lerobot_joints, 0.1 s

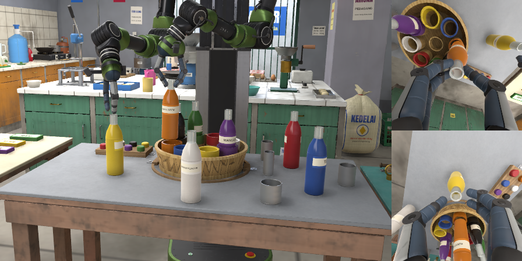R joints 27 5 95 30 -73 129, 518 -383 983, 0 0 -100, -93 -37 0, 36, tips 0 -27 145, 12 26 147, -12 26 146. L joints -45 18 89 23 -74 145, 445 -199 1057, 0 0 -100, 18 -98 0, 14, tips 0 18 145, 12 -14 146, -12 -12 146. Torso joints 816. Base. Camera 1805 -100 1210, -97 -1 -23, -1 100 1
{"right_j1.pos": 26.7, "right_j2.pos": 5.0, "right_j3.pos": 94.7, "right_j4.pos": 30.2, "right_j5.pos": -73.2, "right_j6.pos": 129.5, "right_grip.pos": 29, "right_thumb_x.pos": 0.0, "right_thumb_y.pos": -27.0, "right_thumb_z.pos": 145.1, "right_index_x.pos": 11.5, "right_index_y.pos": 26.2, "right_index_z.pos": 146.7, "right_middle_x.pos": -11.5, "right_middle_y.pos": 26.1, "right_middle_z.pos": 146.5, "left_j1.pos": -44.9, "left_j2.pos": 18.5, "left_j3.pos": 89.1, "left_j4.pos": 22.5, "left_j5.pos": -73.9, "left_j6.pos": 145.2, "left_grip.pos": 11, "left_thumb_x.pos": 0.0, "left_thumb_y.pos": 18.2, "left_thumb_z.pos": 144.7, "left_index_x.pos": 11.5, "left_index_y.pos": -13.7, "left_index_z.pos": 146.0, "left_middle_x.pos": -11.5, "left_middle_y.pos": -11.9, "left_middle_z.pos": 146.5, "t1.pos": 815.8, "forward.pos": 0.0, "left.pos": 0.0, "turn_left.pos": 0.0}

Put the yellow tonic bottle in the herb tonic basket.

{"right_j1.pos": 26.8, "right_j2.pos": 5.0, "right_j3.pos": 94.7, "right_j4.pos": 30.2, "right_j5.pos": -73.2, "right_j6.pos": 129.4, "right_grip.pos": 29, "right_thumb_x.pos": 0.0, "right_thumb_y.pos": -26.9, "right_thumb_z.pos": 145.1, "right_index_x.pos": 11.5, "right_index_y.pos": 27.1, "right_index_z.pos": 146.6, "right_middle_x.pos": -11.5, "right_middle_y.pos": 25.5, "right_middle_z.pos": 146.4, "left_j1.pos": -44.9, "left_j2.pos": 18.5, "left_j3.pos": 89.2, "left_j4.pos": 22.5, "left_j5.pos": -74.0, "left_j6.pos": 145.3, "left_grip.pos": 0, "left_thumb_x.pos": 0.0, "left_thumb_y.pos": 3.7, "left_thumb_z.pos": 138.9, "left_index_x.pos": 11.5, "left_index_y.pos": -2.2, "left_index_z.pos": 141.2, "left_middle_x.pos": -11.5, "left_middle_y.pos": 0.8, "left_middle_z.pos": 140.8, "t1.pos": 815.9, "forward.pos": 0.0, "left.pos": 0.0, "turn_left.pos": 0.0}
